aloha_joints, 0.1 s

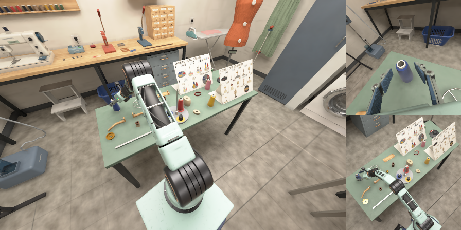R joints 8 59 1 74 -98 -27 -108, 814 28 101, 66 38 -65, 50 -87 -1, 73. Torso joints 349. Base. Camera -17 87 704, 53 -41 -74, -61 -79 0
[0.140, 1.035, 0.017, 1.293, -1.711, -0.476, -1.880, 0.53, 0.349, 0.000, 0.000, 0.000]

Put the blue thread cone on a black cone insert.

[0.141, 1.086, 0.030, 1.255, -1.687, -0.461, -1.912, 0.53, 0.349, 0.000, 0.000, 0.000]
